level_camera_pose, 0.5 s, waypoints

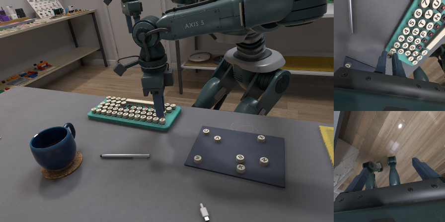R -157 199 983, 0 100 0, -41 0 91, 110. L -51 317 526, 1 100 0, 11 -1 99, 15. Base. Camera 385, -5 52 85, 99 10 0
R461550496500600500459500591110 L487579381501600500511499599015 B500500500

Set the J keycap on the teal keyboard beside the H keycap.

L465581402500600500510500599000
